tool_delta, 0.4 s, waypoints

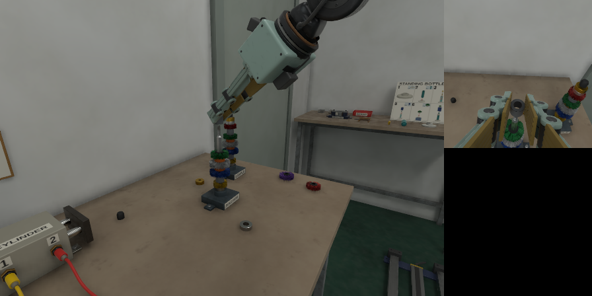R -5 94 597, -56 63 53, 69 0 72, 23. Camera 351, -1 30 95, 100 2 0

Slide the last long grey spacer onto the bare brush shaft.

R479500518500500500477
